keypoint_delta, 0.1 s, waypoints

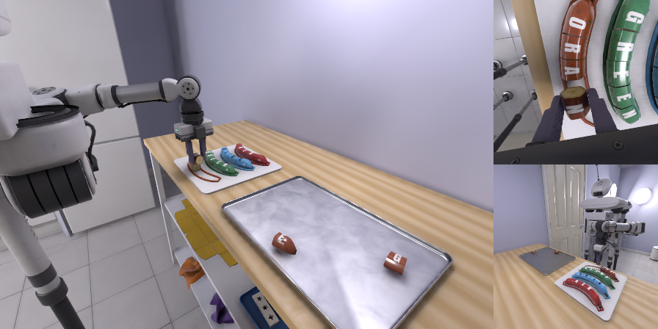R -169 311 709, 0 100 0, 77 0 64, 33. Base. Camera 379, -1 43 90, 100 2 0

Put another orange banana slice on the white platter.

R498501501504501503497501498 B500500500
